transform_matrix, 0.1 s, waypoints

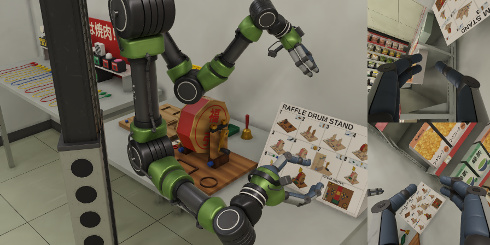R 434 -421 378, 97 25 -4, 15 -69 -71, 42, tips 0 -30 145, 12 29 147, -12 29 147. L 609 -18 495, 51 -43 -74, 56 82 -8, 24, tips 0 21 145, 12 -20 147, -12 -20 147. Base. Camera 43 -1184 905, 12 90 -43, 99 -15 -3
right matrix: 0.207 0.145 0.967 0.434 -0.681 -0.689 0.249 -0.421 0.703 -0.710 -0.044 0.378; gripper: 0.042; thumb: 0.000 -0.030 0.145; index: 0.012 0.029 0.147; middle: -0.012 0.029 0.147
left matrix: -0.645 0.565 0.515 0.609 0.377 0.821 -0.429 -0.018 -0.665 -0.082 -0.742 0.495; gripper: 0.024; thumb: 0.000 0.021 0.145; index: 0.012 -0.020 0.147; middle: -0.012 -0.020 0.147
base: 0.000 0.000 0.000

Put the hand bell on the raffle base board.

right matrix: 0.212 0.151 0.965 0.433 -0.685 -0.682 0.257 -0.422 0.697 -0.716 -0.042 0.378; gripper: 0.043; middle: -0.012 0.030 0.147
left matrix: -0.752 0.464 0.468 0.611 0.314 0.877 -0.365 0.047 -0.580 -0.127 -0.805 0.464; middle: -0.012 -0.021 0.146
base: 0.000 0.000 -0.001
